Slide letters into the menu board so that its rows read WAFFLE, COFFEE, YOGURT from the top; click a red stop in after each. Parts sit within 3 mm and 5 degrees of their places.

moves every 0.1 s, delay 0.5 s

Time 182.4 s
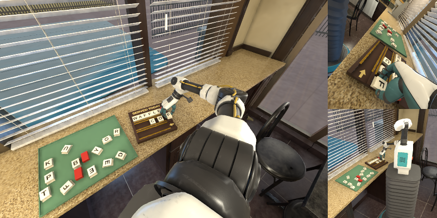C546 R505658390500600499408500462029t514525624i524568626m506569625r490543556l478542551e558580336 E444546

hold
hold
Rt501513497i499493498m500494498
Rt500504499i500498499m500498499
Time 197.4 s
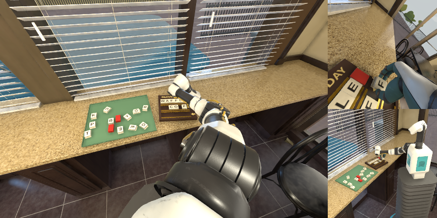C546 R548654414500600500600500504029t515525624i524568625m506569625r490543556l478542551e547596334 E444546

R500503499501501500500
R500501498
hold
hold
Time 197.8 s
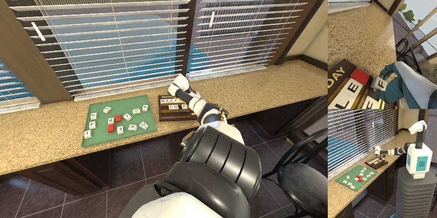C546 R549655413500600500600500502029t515525624i524568625m506569625r490543556l478542551e545597334 E444546

hold
hold
hold
hold
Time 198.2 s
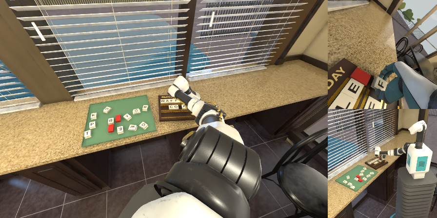C546 R549657414500600501600500501029t515525624i524568625m506569625r490543556l478542551e544598333 E444546

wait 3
R500498497499500500500
R499500497
R499502498
R499504498
R500503498
R500502498
R500501498
hold
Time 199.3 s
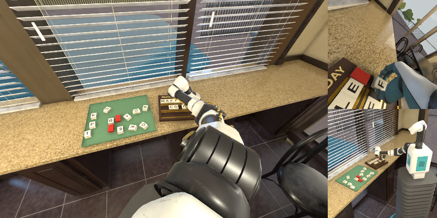C546 R549658413500600500600500501029t515525624i524568625m506569625r490543556l478542551e543599333 E444546

hold
hold
hold
hold
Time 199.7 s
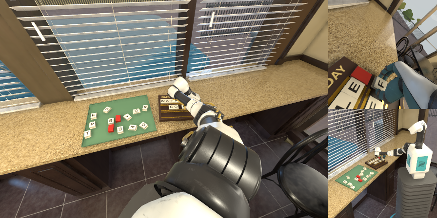C546 R549659414500600500600500501029t515525624i524568625m506569625r490543556l478542551e542599333 E444546

R499499498
R499499499
hold
hold
R500499499
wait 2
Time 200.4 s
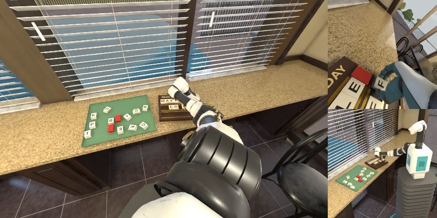C546 R549659414500600500600500501029t515525624i524568625m506569625r490543556l478542551e541599334 E444546

hold
Rt501509498i499496499m500496499
Rt499500500i500499500m500499500
Rt500498500i500502500m500502500
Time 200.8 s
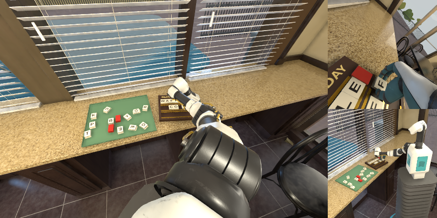C546 R549660414500600500600500501029t515525624i524568625m506569625r490543556l478542551e540600334 E444546

Rt500496500i500504500m500504500
Rt501491500i500510500m500510500r500499502l500499501
Rr500500504l501497503
Rt500495500m500505500r500499504l500499504
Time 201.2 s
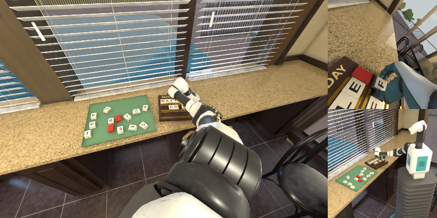C546 R549660414500600500600500501030t514524624i524569625m506570626r490543556l478542551e540600334 E444546

Rr501497504l500499503
Rr500498504l501499505
Rr500498503
R499497498r500500502l501500504
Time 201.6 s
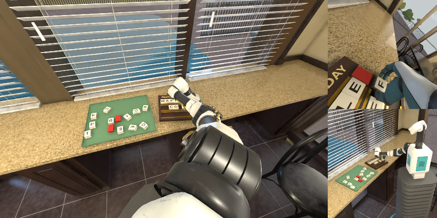C546 R549660414500600500600500501047t515516624i524578626m506578626r490542558l478541552e540600334 E444546

Rr500500502l500500502
R496497497
R491497497
R485498497r500501501
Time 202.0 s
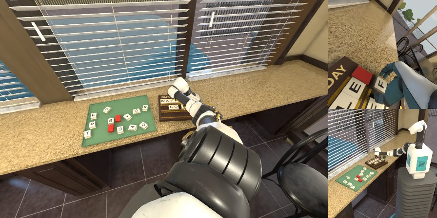C546 R549660414500600500600500501050t515514624i524579625m506580626r490540563l479539558e540600334 E444546

R480498497
R479499497
R480498497
R484496497
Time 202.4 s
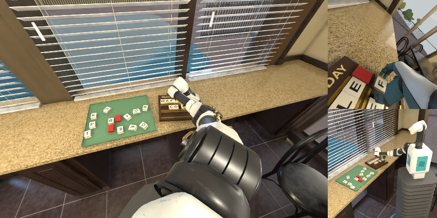C546 R547659414500600500600500501050t515514624i524579625m506580626r490540565l479539560e540600333 E444546

R490492497
R494487498
R497482498500499500500
R494482495500497500500
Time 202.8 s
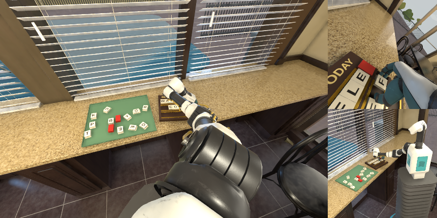C546 R540659413500600500600500501050t515515624i524579625m506580626r490541566l479539560e535602334 E444546

R487487492500493500500
R477494487500489500500
R467497483500484500500
R457498478500479500500
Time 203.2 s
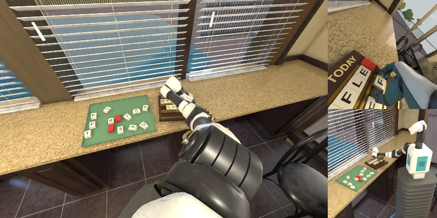C546 R537656413500600500600500501050t515514624i524579625m506580626r490541566l479539560e535602334 E444546

R449499475500475500500
R442499472500472500500
R436499469500469500500
R432499467500467500500
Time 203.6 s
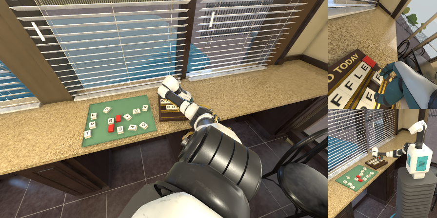C546 R529653409500600500599500515050t515514624i524579625m506580626r490541566l479539560e539603331 E444546

R428499465500465500500
R426499465500464500500
R426499465500464500500
R427499465500464500500
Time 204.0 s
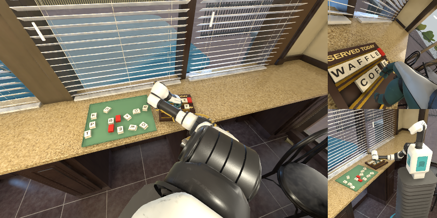C546 R508653399500600500587500549050t515514624i524579625m506580626r490541566l479539560e536613323 E444546

R428499464500465500500
R430499466500466501500
R434499468500467501500
R440500471500470500500
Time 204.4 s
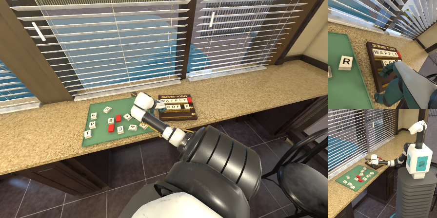C546 R480653387501600500555499584050t515514624i524579625m506580626r490541566l479539560e521625310 E444546

R447502473500473500500
R454504477500477500500
R463505481500481501500
R473505486500487501500
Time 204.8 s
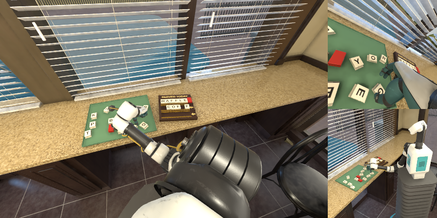C546 R452653375500600501512499599050t515514624i524579625m506580626r490541566l479539560e504630296 E444546

R483504491500492501500
R492502495500496500500
hold
hold
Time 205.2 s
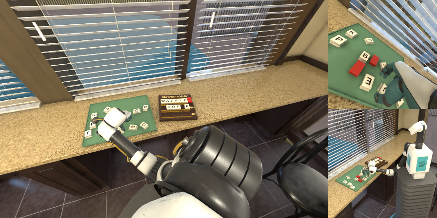C546 R434655366501600501480500598050t515514624i524579625m506580626r490541566l479539560e493630288 E444546

hold
hold
hold
R501499500
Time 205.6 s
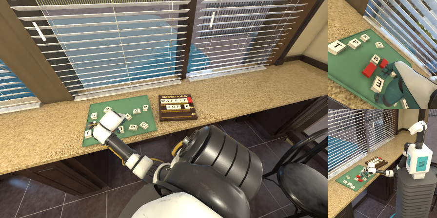C546 R429656364500600501472500596050t515514624i524579625m506580626r490541566l479539560e491629286 E444546

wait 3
R500499501
R500500503
R500503505499501500500
R500507505
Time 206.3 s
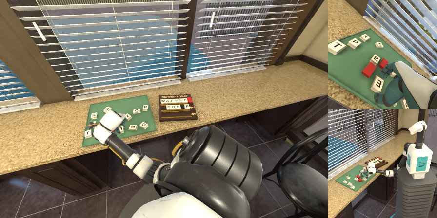C546 R429656364500600501472500596050t515514624i524579625m506580626r490541566l479539560e491630286 E444546

R500509504
R500509501
R500507499
R500505498
hold
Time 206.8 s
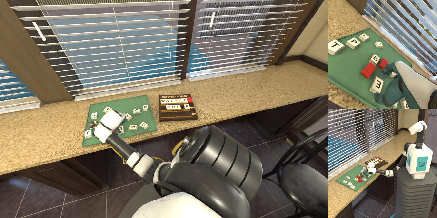C546 R430658366500600500473501596050t515514624i524579625m506580626r490541566l479539560e492629288 E444546

hold
R500499499
hold
hold
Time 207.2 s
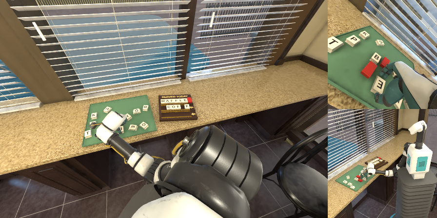C546 R429661367500600500473501596050t515514624i524579625m506580626r490541566l479539560e492629288 E444546

Rt500512500i499488500m500487499
hold
Rt501502500i500499499m500499499
Rt501507499i500500499m500499499r500500499l500500499
Rt501515497i499496499m500496498r500500497l501500497
Rt501517496i499492499m500492498
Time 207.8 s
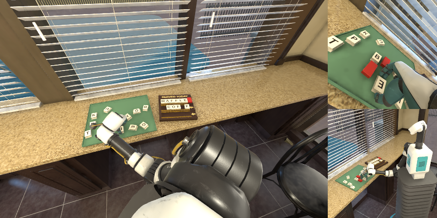C546 R429662367500600500473501596044t515517624i524576626m506576626r490541566l479539560e492629288 E444546

R500495499t501515497r500500497l501501497
R500489499t501516496i499490498m499490497r500500497l501500497
R501482499500499501500r500500497l500500498
R503476499500498501500r500500497l500500498
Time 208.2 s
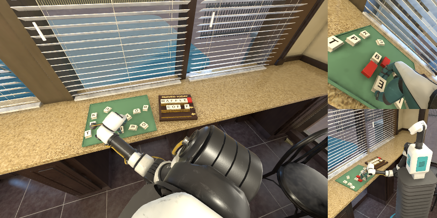C546 R429662367500600500473501596037t515521624i524574625m506574625r490541565l479539558e492629288 E444546

R508476500500494500500m500491498r500500497l500500498
R515482502500489500500
R524490503501482500500r500501498l500501498
R531496504500477500500
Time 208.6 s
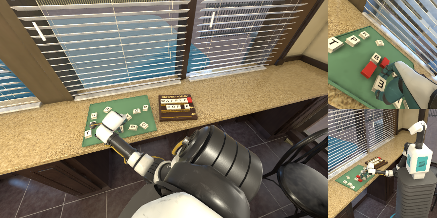C546 R429659367500600499473501596036t515522624i523573625m506573625r490540561l479539555e492629289 E444546

R535498505500474500500
R536499505500473500500r499501499l500501499
R534500504500473500500
R530500503500476500500
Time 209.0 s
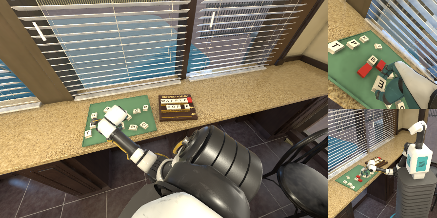C546 R435653368500600500460500592036t515522624i523573625m506573625r490540558l479540552e499630293 E444546

R522500502500481500500r500501499l500501500
R514499501500488500500
R507499500500494500500
hold
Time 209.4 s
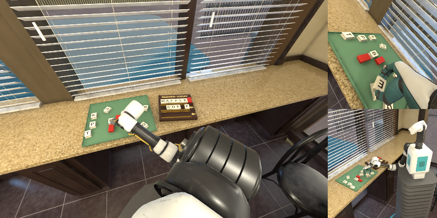C546 R448653370500600500431500572036t515522624i523573625m506573625r490542557l478541551e524628304 E444546

hold
hold
hold
hold
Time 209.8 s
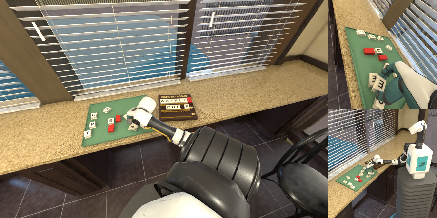C546 R454653370500600500418500557036t515522624i523573625m506573625r490543556l478542551e538621311 E444546

R499499500
Rt500516496
hold
R499499499
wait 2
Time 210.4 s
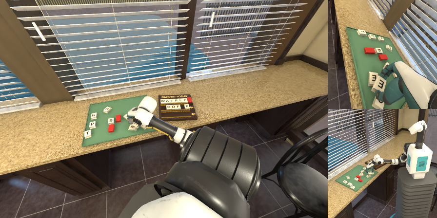C546 R455653370500600500418500557036t515522624i523573625m506573625r490543556l478542551e538621311 E444546

B499499501
B497495503
B494488506
B491482509
B488477512
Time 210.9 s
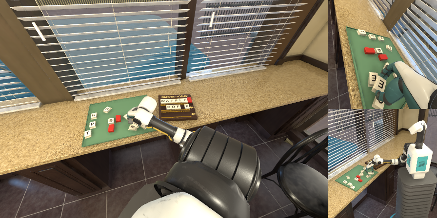C546 R455653371500600500418500557036t514521624i523572625m506573625r490543556l478542551e538621311 E444546

B485472515
B483468517
B482465519
B481464519
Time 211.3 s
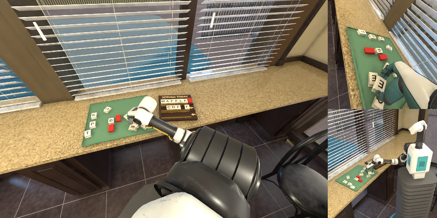C546 R455653371501600501418500557036t514521624i523572625m506573625r490543556l478542551e541621313 E444546

B480462520
B481463520
B482465519
B483467517
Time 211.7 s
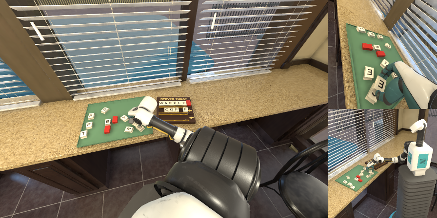C546 R455653371500600500418500557036t514521624i523572625m506573625r490543556l478542551e540621313 E444546

B485471515
B487475514
B489480511
B492486508
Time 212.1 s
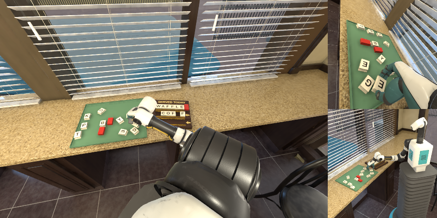C546 R454653371500600500418500557036t514521624i523572625m506573625r490543556l478542551e539621312 E444546

B496492504
hold
R497499499500500500500
hold
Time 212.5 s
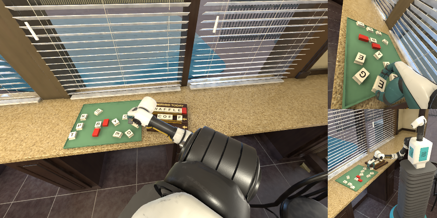C546 R454653370500600500418500557036t514521624i523572625m506573625r490543556l478542551e538621311 E444546

Rt502517497i500492499
hold
hold
hold
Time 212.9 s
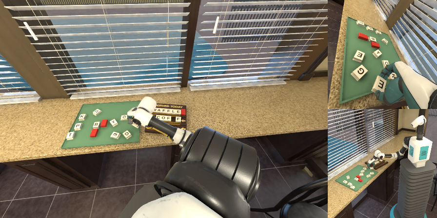C546 R454653370500600500418500557036t514521624i523572625m506573625r490543556l478542551e537621310 E444546

hold
hold
hold
hold
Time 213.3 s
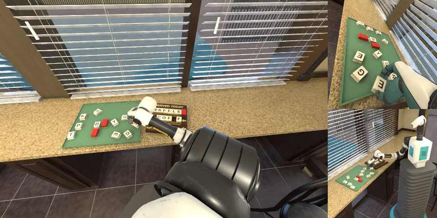C546 R455653371500600500418500557036t514521624i524572626m506573625r490543556l478542551e538621311 E444546

R500497499500499500500
R500496499500498500500
R500495499500493500500
R500495498500488500500
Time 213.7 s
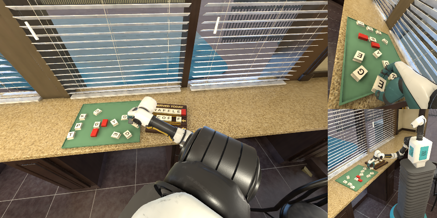C546 R455653371500600500418500557036t514522624i524572626m506573625r490543556l478542551e538621311 E444546

R502496498500481500500
R504498499500475500500
R509499500500469500500
R514498501500465500500
R522498502500461500500
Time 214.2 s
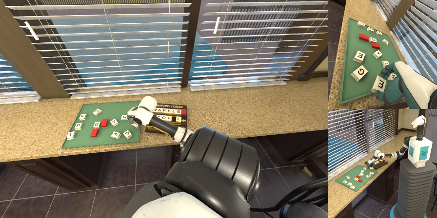C546 R455652370500600500415500552036t514522624i524572626m506573625r490543556l478542551e540619314 E444546

R530498503500459500500
R541498505499457500500
R550498507499456500500
R561497510499455500500
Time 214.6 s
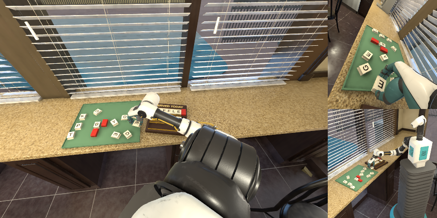C546 R457652370500600500402500520036t514522624i524572626m506573625r490543556l478542551e547609323 E444546

R569498512500456500500
R576498513500458500500
R579499513499459500500
R578500512499463499500
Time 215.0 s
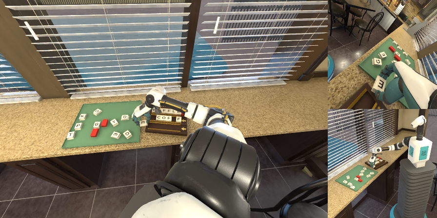C546 R470652372501600500406501466036t514522624i524572626m506573625r490543556l478542551e552594332 E444546

R573502511499467499500t503517496
R565503510500473498500
R553504508500478498500
R537503505500485498500
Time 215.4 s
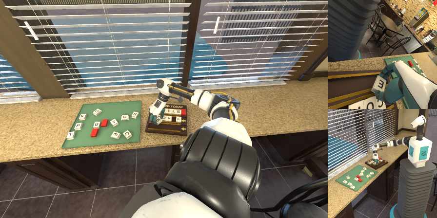C546 R496652376499600501440500420036t514522624i524572626m506573625r490543556l478542551e555584336 E444546

R522502501500491499500
R510500499
hold
R500498499500500499500
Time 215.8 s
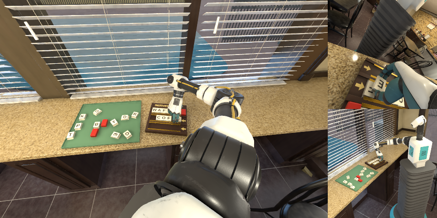C546 R523654381499600500477500403036t516522624i524573626m506572625r490543556l478542551e556582337 E444546

hold
R499498498500500499500
hold
Rt500517496
